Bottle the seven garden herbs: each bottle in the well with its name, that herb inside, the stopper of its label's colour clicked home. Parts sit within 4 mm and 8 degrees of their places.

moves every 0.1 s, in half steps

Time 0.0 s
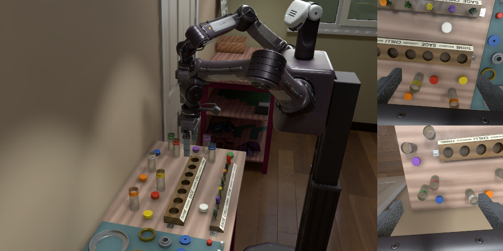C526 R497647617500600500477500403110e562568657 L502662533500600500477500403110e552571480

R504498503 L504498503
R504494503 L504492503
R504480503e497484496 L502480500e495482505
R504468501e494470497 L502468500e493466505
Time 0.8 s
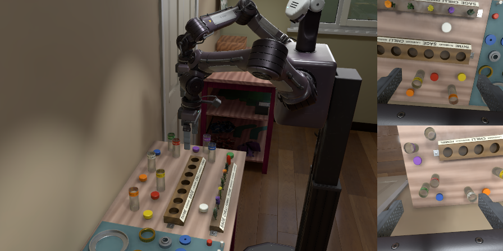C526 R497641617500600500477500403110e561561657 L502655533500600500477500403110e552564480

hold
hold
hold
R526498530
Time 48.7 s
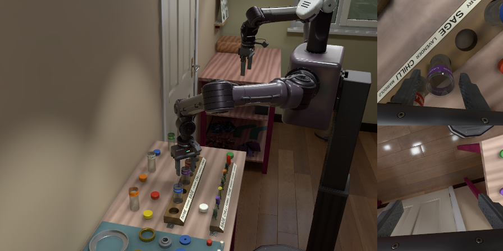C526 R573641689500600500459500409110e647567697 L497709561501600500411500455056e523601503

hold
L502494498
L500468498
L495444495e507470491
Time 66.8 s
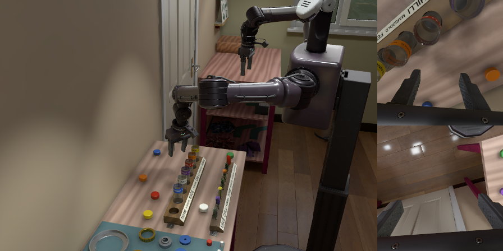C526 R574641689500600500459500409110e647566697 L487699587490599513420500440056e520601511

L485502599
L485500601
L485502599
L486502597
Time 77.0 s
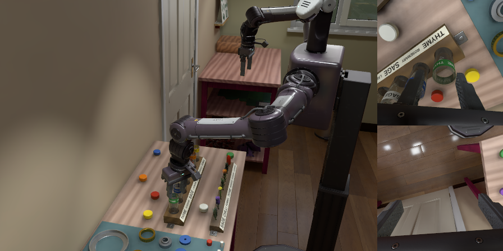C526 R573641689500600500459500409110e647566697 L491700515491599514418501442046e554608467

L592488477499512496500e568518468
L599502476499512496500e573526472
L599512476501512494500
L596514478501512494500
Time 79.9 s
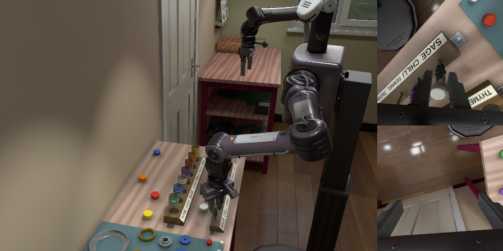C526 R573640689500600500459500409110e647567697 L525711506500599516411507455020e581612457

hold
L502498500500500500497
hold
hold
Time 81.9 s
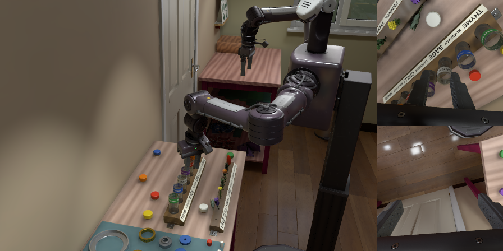C526 R573640689500600500459500409110e647567697 L503686535495599516410503456029e553607467

L554528502500500498500
L574540503
L583548502498500498500
L583550502
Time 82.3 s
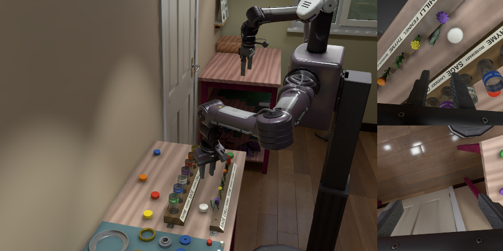C526 R574640689500600500459500409110e647567697 L520696535497599515411504455030e558608464

L576548503500500498500
L560538503501500496500
L542528502
L524516502
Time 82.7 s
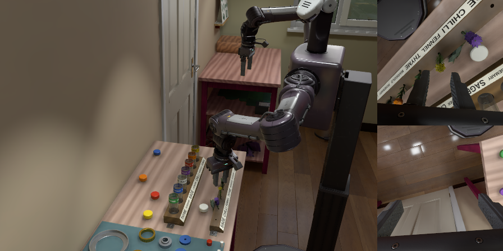C526 R573641689500600500459500409110e647567697 L531704536498599515411505455030e561609463

hold
hold
L502500498
L502512498500498500500
L502526500500498498500
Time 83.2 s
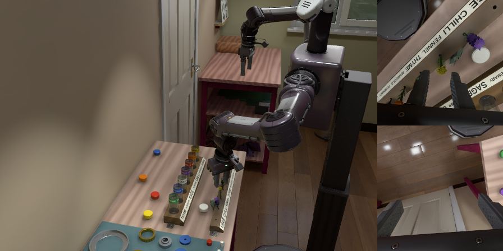C526 R573640689500600500459500409110e647567697 L532706536498599515411505455030e561609463

L502528500
L502520500
L502510498
hold
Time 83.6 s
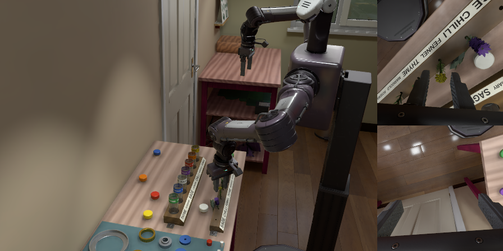C526 R573641689500600500459500409110e647567697 L532710536499599515411506455030e559609464

hold
hold
L502500500502500500497
L502500500502500500496
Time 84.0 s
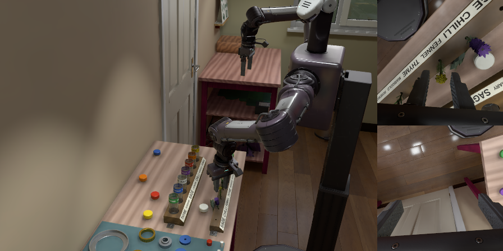C526 R573640689500600500459500409110e647567697 L532710536499599516411506455030e560609464

L502498500500500500500
L502498500
L502498500500500500497
hold
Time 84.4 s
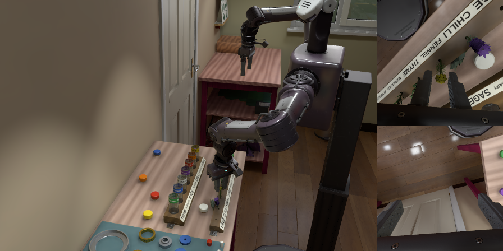C526 R573640689500600500459500409110e647567697 L532710536499599516411506455023e560609464

L502500500500500500497
hold
L502498498500500500497
L502498498
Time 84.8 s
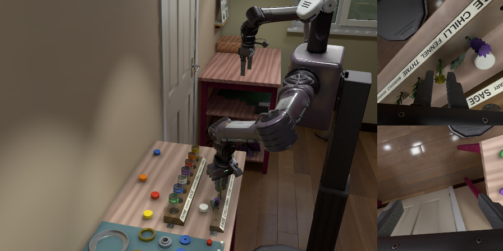C526 R573640689500600500459500409110e647567697 L532710536499599516411507455018e559609464

L500494500
L497466506
L494436513500500502497
L489422533500500502496
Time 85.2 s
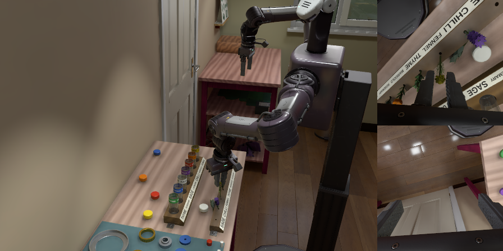C526 R573640689500600500459500409110e647567697 L531703537499599516411506455016e560609463

L484420554500500502500
L476434577499500504500
Re494498499 L473456585e406478563
L484478554
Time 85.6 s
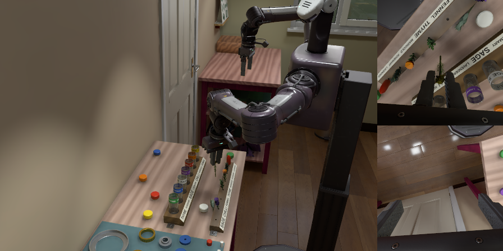C526 R573641689500600500459500409110e647567697 L526689553497599516411504455015e546606472

L496492516
L507500497
hold
hold
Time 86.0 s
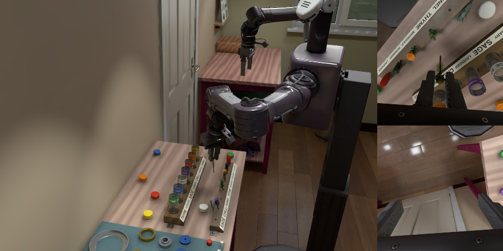C526 R574640689500600500459500409110e647567697 L525688555497599516411504455015e544605474

hold
hold
hold
hold
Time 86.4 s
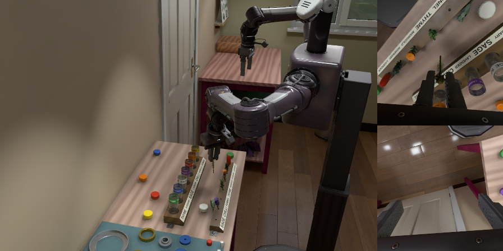C526 R573641689500600500459500409110e647567697 L525688555497599516411504455015e544605474

hold
hold
hold
L492494525
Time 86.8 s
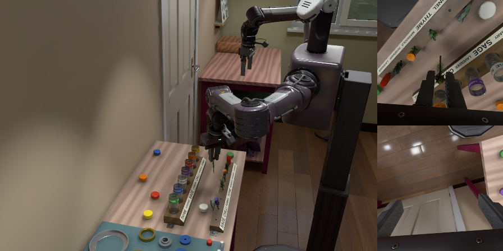C526 R574640689500600500459500409110e647567697 L525688555497599516411504455015e544605474

L484490554500500502500
L477488575
L473490587499500504500
L472490591499500504500
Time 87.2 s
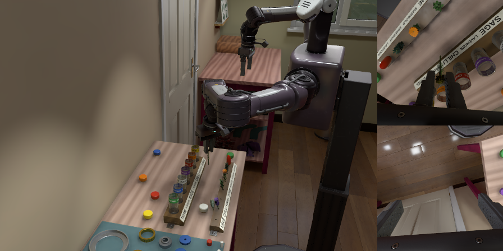C526 R573641689500600500459500409110e647567697 L520687570495599515411503455015e531603488

L472490591499500504500
L475490589e456486594
L473490589499500504500e464484592
L471492585e473490587
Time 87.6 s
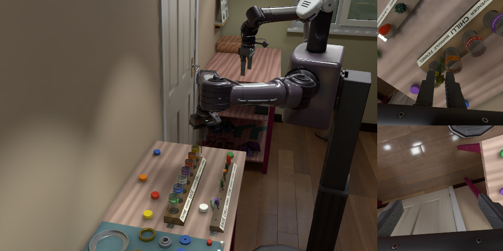C526 R573640689500600500459500409110e647567697 L513685591493599514411500455015e520600509

L476494577e482496582
L481496562502500502500
L486498542501502504500
L495498519
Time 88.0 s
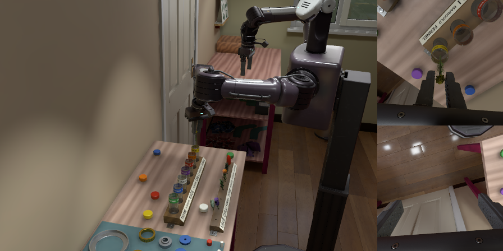C526 R573641690500600500459500409110e647567697 L509684605492599514411499455015e518599524

L500498502
hold
hold
hold
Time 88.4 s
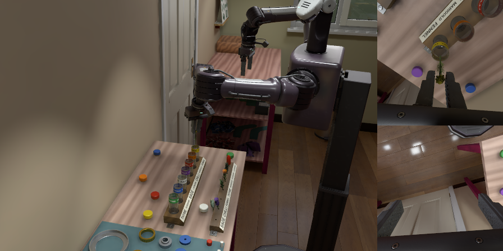C526 R574640690500600500459500409110e647567697 L508684606491599514411498455015e518599524

hold
L501500496
L501500494
hold
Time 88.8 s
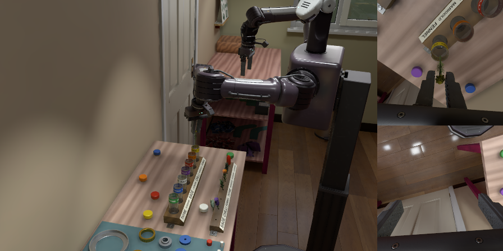C526 R573641690500600500459500409110e647567697 L508684606491599514411498455015e518599524

hold
hold
L505520497504500501500
L507544495508500503500
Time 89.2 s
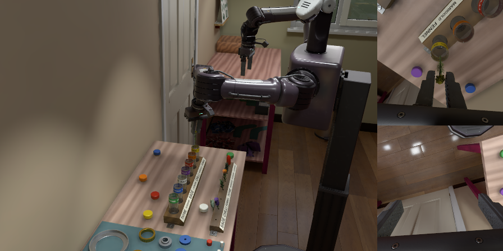C526 R574641690500600500459500409110e647567697 L508686606491598516411499455015e518600523

L505554495506500503500
L501552496
L500548498
L502540498e499518508
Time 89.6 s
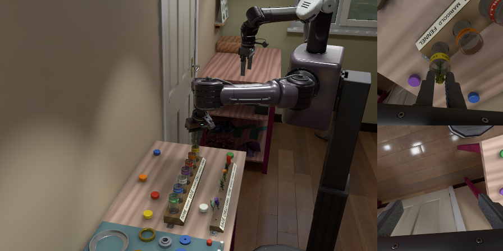C526 R573641690500600500459500409110e647567697 L508698605490598518411499455015e517607523

L502522498e497506504
hold
hold
L502498498
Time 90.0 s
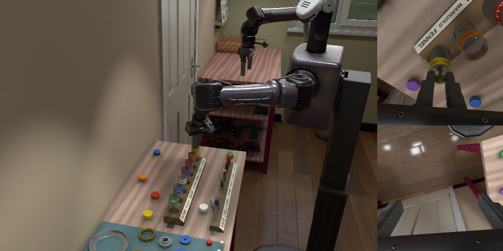C526 R574641690500600500459500409110e647567697 L509701605490598518411499455015e517608523

hold
L502500498500500500515
hold
hold
hold
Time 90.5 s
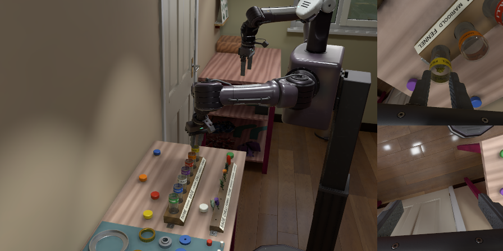C526 R573641690500600500459500409110e647567697 L509701605490598518411499455026e517608523

hold
hold
hold
hold
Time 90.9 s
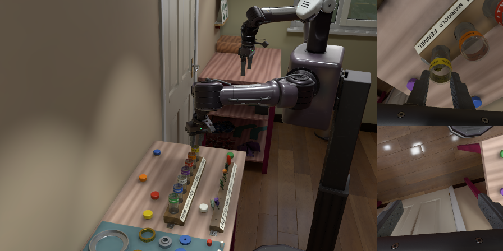C526 R574641690500600500459500409110e647567697 L509701605490598518411499455030e517608523

hold
hold
hold
hold
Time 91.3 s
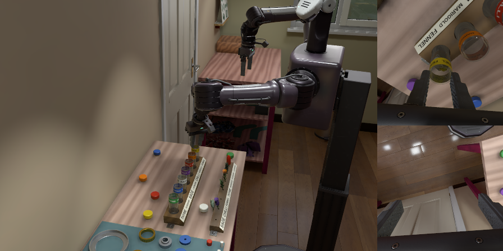C526 R574641690500600500459500409110e647567697 L509701605490598518411499455030e517608523

hold
L512488472502498498500
L527480441501494496500
L536488418501492496500
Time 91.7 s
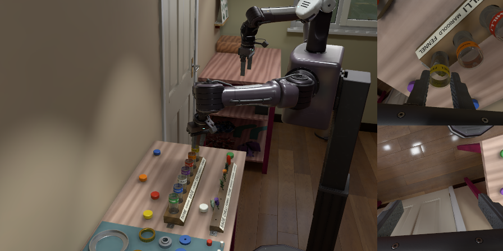C526 R573641690500600500459500409110e647567697 L511699600491598518412500453030e518607517

L542500405501492494500
L545508400501492492500e532500408
L547510400501492492500
L547510404501492494500
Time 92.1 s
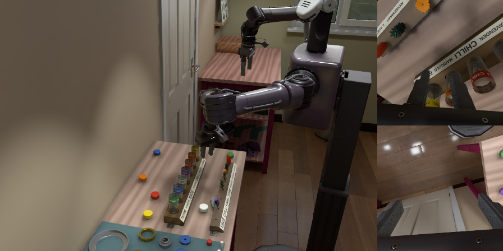C526 R574640689500600500459500409110e647567697 L521700578494598519415505448030e526607495

L547512404499490494500
L545512404499492494500
L544510409501492494500
L538510425501494494500
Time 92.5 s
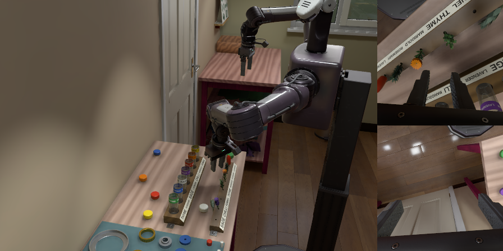C526 R573641689500600500459500409110e647567697 L530702560497598519418508443030e542609475

L526510445499496496500
L514506472498496498500
hold
hold
